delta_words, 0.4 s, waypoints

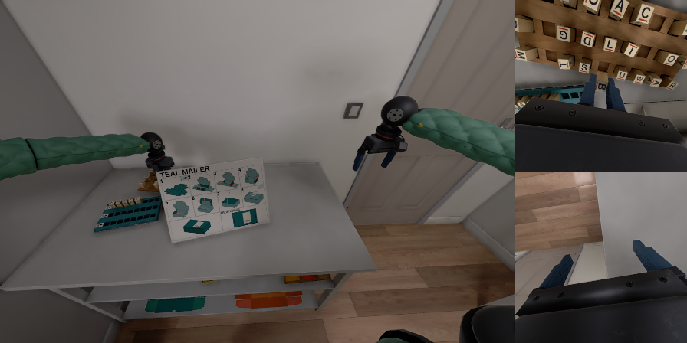R 430 398 522, 0 100 0, -99 0 -15, 110. L -472 587 670, -1 100 0, 100 1 -7, 19. Base. Camera 1479, 0 63 78, 100 0 0

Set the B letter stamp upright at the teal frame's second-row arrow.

R left 1 tipaway 0 L left 48 up 23 near 41 ccw 25 close 10 B500500500
